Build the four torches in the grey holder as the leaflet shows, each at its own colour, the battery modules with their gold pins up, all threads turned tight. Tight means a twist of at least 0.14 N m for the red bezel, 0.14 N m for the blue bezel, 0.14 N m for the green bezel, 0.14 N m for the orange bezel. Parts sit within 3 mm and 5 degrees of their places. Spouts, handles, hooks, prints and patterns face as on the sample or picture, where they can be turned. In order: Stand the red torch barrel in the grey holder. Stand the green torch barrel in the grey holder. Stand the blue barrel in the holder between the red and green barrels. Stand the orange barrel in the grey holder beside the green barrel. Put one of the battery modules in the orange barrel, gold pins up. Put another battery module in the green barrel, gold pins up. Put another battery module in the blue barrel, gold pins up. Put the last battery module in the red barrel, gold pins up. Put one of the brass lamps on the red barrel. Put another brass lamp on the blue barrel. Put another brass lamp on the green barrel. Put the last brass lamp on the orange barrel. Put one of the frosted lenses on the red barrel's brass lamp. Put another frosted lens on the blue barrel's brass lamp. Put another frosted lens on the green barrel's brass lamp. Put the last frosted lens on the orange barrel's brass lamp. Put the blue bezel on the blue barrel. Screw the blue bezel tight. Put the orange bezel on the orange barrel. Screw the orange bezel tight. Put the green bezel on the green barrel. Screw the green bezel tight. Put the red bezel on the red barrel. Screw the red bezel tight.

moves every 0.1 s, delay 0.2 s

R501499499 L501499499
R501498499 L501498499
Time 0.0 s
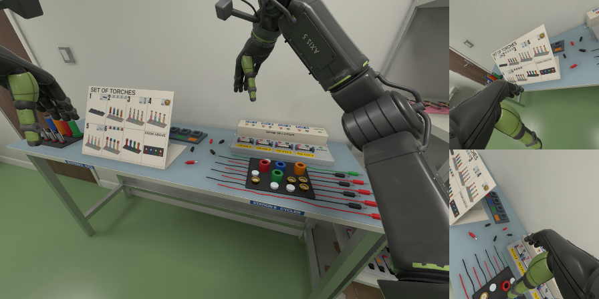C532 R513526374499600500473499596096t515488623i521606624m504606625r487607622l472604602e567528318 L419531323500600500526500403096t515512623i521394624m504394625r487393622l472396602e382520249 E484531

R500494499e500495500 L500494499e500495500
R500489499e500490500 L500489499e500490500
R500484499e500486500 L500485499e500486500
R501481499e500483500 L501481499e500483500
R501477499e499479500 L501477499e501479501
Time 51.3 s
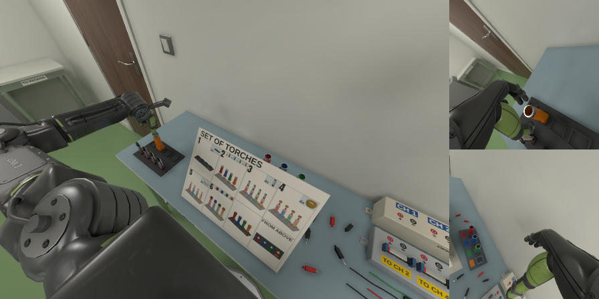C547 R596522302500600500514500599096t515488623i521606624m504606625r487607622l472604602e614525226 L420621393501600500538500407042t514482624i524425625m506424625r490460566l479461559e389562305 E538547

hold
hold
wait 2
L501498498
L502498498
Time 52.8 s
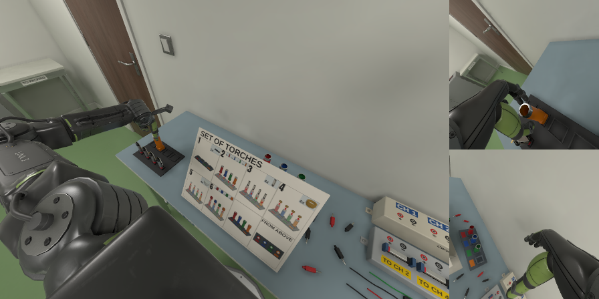C547 R596522302500600500514500599096t515488623i521606624m504606625r487607622l472604602e614525226 L419630395500600500540500409042t514482624i524425625m506424625r490460566l479461559e390560308 E538547

hold
hold
Lt501495500i500505500m500506500
L500499499500499500500t501489500i500511500m500512500
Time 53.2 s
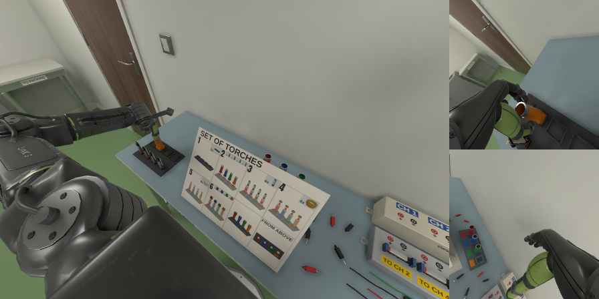C547 R596522302500600500514500599096t515488623i521606624m504606625r487607622l472604602e614525226 L419632395500600500540500409042t514482624i524425625m506424625r490460566l479461559e391558309 E538547

Lt501489501i500510501
L501498498500500500500t501491499i499503500m500503499r500500499
Lt502480493i498507497m499508495r500500497l500500498
Lt503467485i498514494m499515492
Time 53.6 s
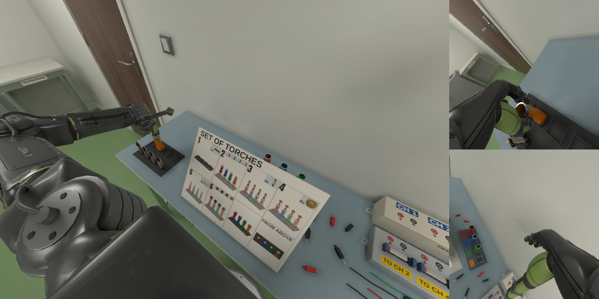C547 R596522302500600500514500599096t515488623i521606624m504606625r487607622l472604602e614525226 L419632395500600500541500409025t515474624i524434625m506433626r490460566l479461559e391558310 E538547

Lt502474490i499513496m500514494r500500497l501500497
L500498499t501478493m500515495r500500497
Lt501478492m500516494r500500497l501499498
Lt501479492i498510497m500515495r500500497l500500498
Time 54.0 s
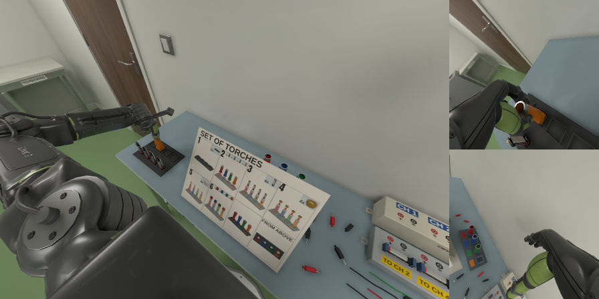C547 R596522302500600500514500599096t515488623i521606624m504606625r487607622l472604602e614525226 L419632395500600500541500409020t516469623i524435624m506432624r490460563l479461557e391558309 E538547

L500494499t500481494i498508498m500512496r500500497l500500498
L500489499t500483494i498506498m500511496l500500498
L500484498t500485495r500499498l500499498
L500481498t500486496i499505498m499510496
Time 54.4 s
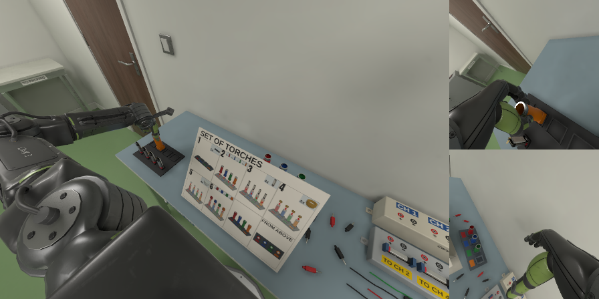C547 R596522302500600500514500599096t515488623i521606624m504606625r487607622l472604602e614525226 L419631395500600500541500409021t516470624i524436624m506433625r491460559l479461554e391558309 E538547

L500486498t500484495i499507498m499511496r499499498l500499499
Lt501479493i499508498m500513495r499499499l500499499
L500499499t501475491i498510497m500515494
Lt501474490i498511497r500498499l500499499
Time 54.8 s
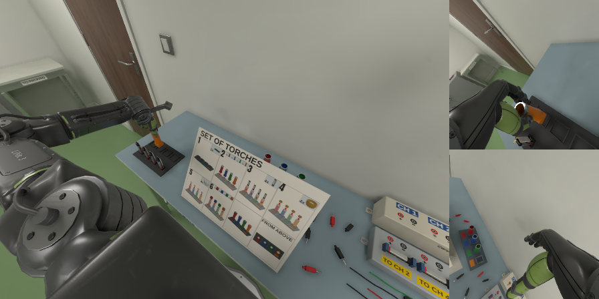C547 R596522302500600500514500599096t515488623i521606624m504606625r487607622l472604602e614525226 L419625395500600500541500409021t515471624i524436624m506433625r490459557l479460552e390559307 E538547

hold
Lt502475491i499510497
L505494498t502477492i499509497
L514488497t501478492m500514494
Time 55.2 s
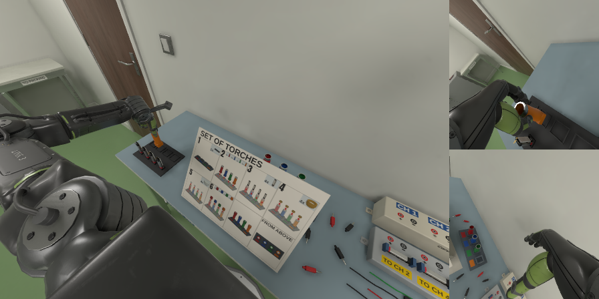C547 R596522302500600500514500599096t515488623i521606624m504606625r487607622l472604602e614525226 L419626395500600500541500409020t515470623i523436625m506433625r490457556l478458551e390558307 E538547

L529484496t501480493i498507498m500513495
L544483494t501481494
L556483492t501482494i499506498m500512496
L560482491500500501500
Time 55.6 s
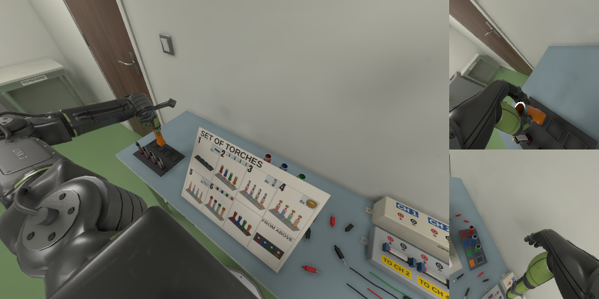C547 R596522302500600500514500599096t515488623i521606624m504606625r487607622l472604602e614525226 L425622394500600500541500409020t515470624i524437625m506433625r490457556l478458551e391558309 E538547

L560481491t500483495
L559480491
L559478489500502500500t501482494e533484530
L558477486500503500500e535480528
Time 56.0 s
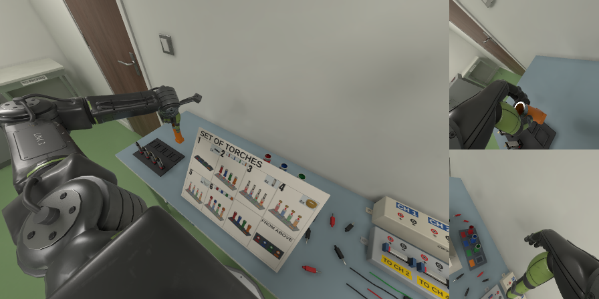C547 R596522302500600500514500599096t515488623i521606624m504606625r487607622l472604602e614525226 L450615390499600500541501409021t515470624i524436625m506433625r490457556l478458551e400554321 E538547

L558477483500503500500e536482526
L557481479499503500500t501480493i498507498m500513495e539485524
L556487474499503500500e542486522
L555491470500503500500e543486519
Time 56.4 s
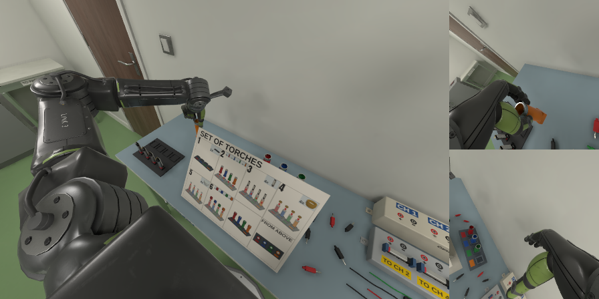C547 R596522302500600500514500599096t515488623i521606624m504606625r487607622l472604602e614525226 L476606385498600500538501407021t515471624i524437624m506433625r490457556l478458551e414546334 E538547

L554494466500504500500
L552496463500504500500
L550498460499505500500
L549497459499506500500e551491507
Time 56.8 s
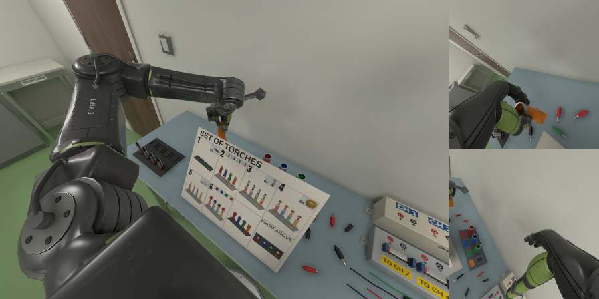C547 R596522302500600500514500599096t515488623i521606624m504606625r487607622l472604602e613525226 L500602372498600500533501406021t515470624i524436625m507433625r490457556l478458551e433540342 E538547

L548495458500506500500e552491504
L547493458500507500500e553493500
L547493458499508500500e552493496
L547491457500509499500e552493492
